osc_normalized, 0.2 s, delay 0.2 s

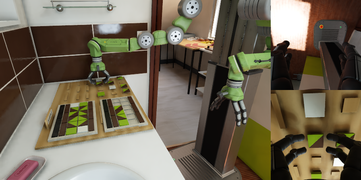R 590 -417 29, 0 0 -100, -98 17 0, 48, tips 18 -32 130, 18 32 131, -18 32 131, -18 -32 131. L 126 199 6, 0 0 -100, 0 -100 0, 126, tips 18 74 147, 18 -74 147, -18 -74 147, -18 74 147. Base. Camera 804 660 456, -37 -83 -41, -91 41 -2

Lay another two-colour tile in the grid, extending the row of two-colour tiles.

[0.007, 0.006, -0.036, 0.000, 0.000, 0.000, 0.43, 0.000, 0.050, 0.000, 0.000, -0.053, -0.001, 0.000, -0.054, 0.001, 0.000, 0.051, -0.001, 0.000, 0.000, 0.000, 0.000, 0.000, 0.000, -1.00, 0.000, 0.000, 0.000, 0.000, 0.000, 0.000, 0.000, 0.000, 0.000, 0.000, 0.000, 0.000, 0.000, 0.000, 0.000]
